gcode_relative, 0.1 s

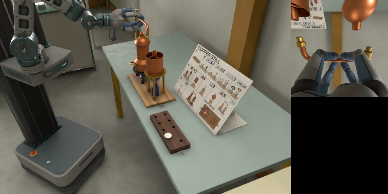R 553 326 1120, 63 76 -15, -48 53 70, 17, tips 0 -17 156, 17 0 156, 0 19 156, -19 0 156. Base. Camera 1199 -687 1534, -43 68 -60, 86 51 -4

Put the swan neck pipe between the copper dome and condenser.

G91 G1 X9.1 Y-2.5 Z-8.9 A1.7 B-1.6 C-0.1 S2.3
